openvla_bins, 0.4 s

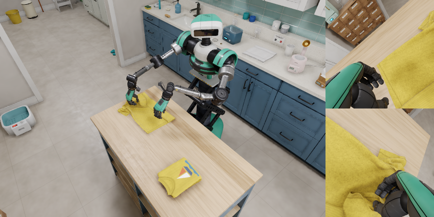R -210 -51 1752, 43 44 79, -72 69 0, 12, tips 16 36 123, 21 62 125, 4 64 125, -13 63 122, -27 66 110. L -13 35 1538, 16 64 75, 80 -53 29, 30, tips 15 -24 124, 21 -69 125, 4 -70 125, -13 -70 122, -28 -72 109. Base. Camera 1200, -5 -72 -69

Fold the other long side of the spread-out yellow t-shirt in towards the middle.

115 125 111 113 111 144 78 128 125 128 128 130 128 128 129 128 128 129 128 128 130 127 128 128 128 128 128 128 80 128 128 128 128 128 128 128 128 128 128 128 128 128 128 128 128 128 128
